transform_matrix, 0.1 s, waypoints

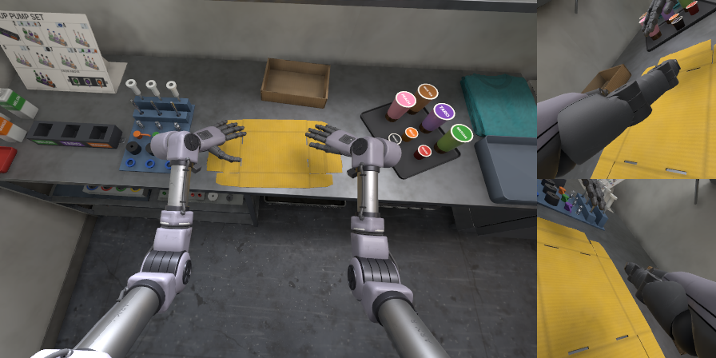R 606 -183 968, 10 11 -99, 70 70 15, 28, tips 55 104 75, 30 143 97, 5 151 105, -20 145 98, -44 120 89. L 596 188 970, 11 -10 -99, -70 70 -15, 69, tips 104 -65 62, 30 -143 97, 5 -153 102, -20 -145 98, -45 -124 83. Base. Head 3 69. Camera 216 3 1702, 36 2 -93, 6 -100 0
right matrix: -0.707 0.700 0.104 0.606 0.707 0.699 0.106 -0.183 0.001 0.149 -0.989 0.968; gripper: 0.028; thumb: 0.055 0.104 0.075; index: 0.030 0.143 0.097; middle: 0.005 0.151 0.105; ring: -0.020 0.145 0.098; little: -0.044 0.120 0.089
left matrix: -0.709 -0.697 0.108 0.596 -0.706 0.701 -0.104 0.188 -0.004 -0.150 -0.989 0.970; gripper: 0.069; thumb: 0.104 -0.065 0.062; index: 0.030 -0.143 0.097; middle: 0.005 -0.153 0.102; ring: -0.020 -0.145 0.098; little: -0.045 -0.124 0.083
base: 0.000 0.000 0.000
head: 0.057 1.200

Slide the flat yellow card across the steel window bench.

right matrix: -0.700 0.705 0.108 0.606 0.714 0.692 0.106 -0.183 0.000 0.152 -0.988 0.930; index: 0.030 0.143 0.098; middle: 0.005 0.154 0.101; ring: -0.020 0.144 0.099; little: -0.044 0.122 0.085
left matrix: -0.708 -0.697 0.109 0.596 -0.706 0.701 -0.104 0.188 -0.004 -0.150 -0.989 0.931; thumb: 0.104 -0.065 0.061; middle: 0.005 -0.152 0.103; ring: -0.020 -0.144 0.098; little: -0.045 -0.124 0.084
